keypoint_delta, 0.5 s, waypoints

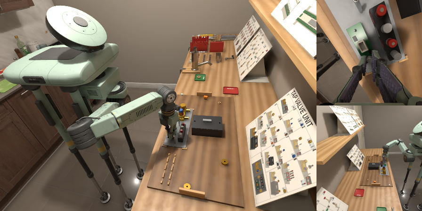R -19 672 637, 0 100 0, 75 0 -66, 11. Base. Camera 727, -7 60 80, 99 12 0

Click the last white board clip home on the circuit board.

R500483500489500510512500490 B500500500
